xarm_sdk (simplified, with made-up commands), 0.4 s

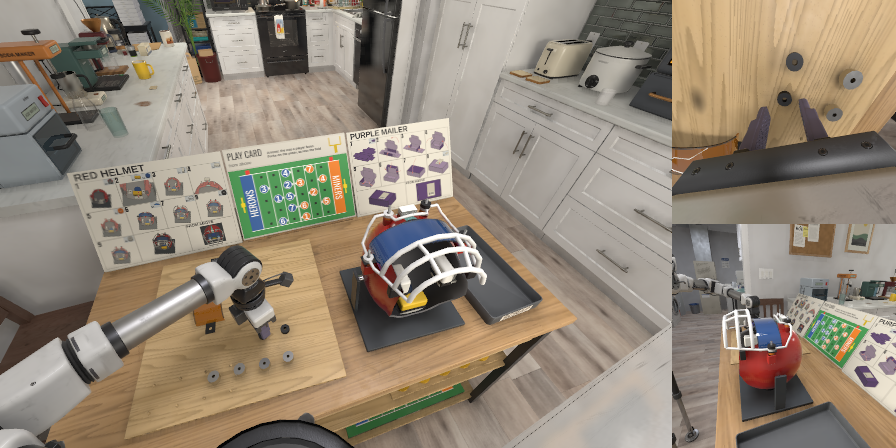R 623 -12 57, 0 1 -100, -96 -29 -1, 41. Base. Head -25 43. Camera 245 -36 702, 66 -31 -68, -43 -90 0
arm.set_servo_cartesian([623.1, -11.9, 57.3, -179.7, 0.7, -73.3])
arm.set_gripper_position(313)
base.move(0.0, 0.0, 0.0)
head.move(-25.4, 43.0)

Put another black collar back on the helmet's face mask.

arm.set_servo_cartesian([622.5, -12.4, 24.7, -179.7, 0.7, -73.3])
base.move(0.0, -0.1, 0.0)
head.move(-25.5, 43.0)
